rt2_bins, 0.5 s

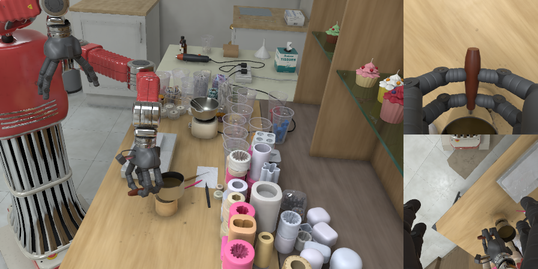R 469 44 391, 0 0 -100, 0 100 0, 126, tips 18 -74 147, 18 74 147, -18 74 147, -18 -74 147. L 730 115 132, 16 -20 -97, -99 -5 -16, 8, tips 19 13 130, 18 -11 130, -18 -11 131, -18 14 131. Camera 1416 -281 830, -63 56 -53, 64 76 4

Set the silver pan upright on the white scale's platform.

0 128 128 128 128 128 128 0 128 128 128 128 128 128 128 128 128 128 128 128 62 147 130 127 153 128 255 128 128 128 128 128 128 128 128 128 128 128 128
